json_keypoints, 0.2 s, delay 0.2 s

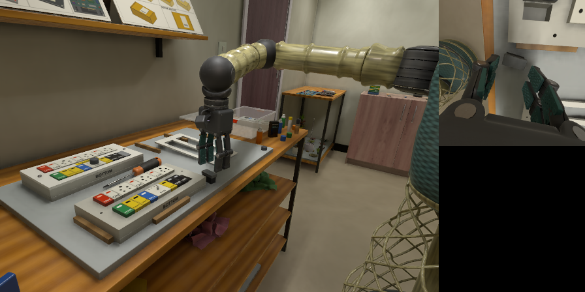R 672 -256 855, -1 0 -100, 50 -87 0, 52. Base. Camera 841 389 1138, -26 -91 -34, -97 25 5
{"arm": {"points": [673.2, -256.0, 975.3, 654.4, -225.0, 855.4, 690.1, -287.3, 855.2]}, "base": [0.0, 0.0, 0.000]}

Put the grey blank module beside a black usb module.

{"arm": {"points": [671.9, -256.8, 958.3, 653.2, -225.7, 838.4, 688.9, -288.0, 838.2]}}
